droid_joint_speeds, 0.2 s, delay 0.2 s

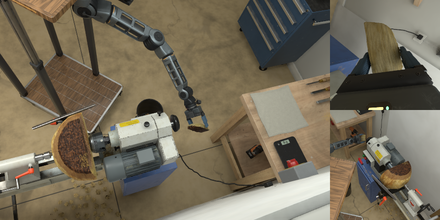R joints -27 65 99 51 73 4 -95, 1122 -103 950, 76 -47 -44, 62 35 71, 82. Torso joints 493. Camera 978 -786 2394, -6 42 -91, 88 45 15

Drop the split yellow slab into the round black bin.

[-0.34, -0.48, -0.01, 0.08, -0.03, -0.49, 0.02, 0.24, 0.000]
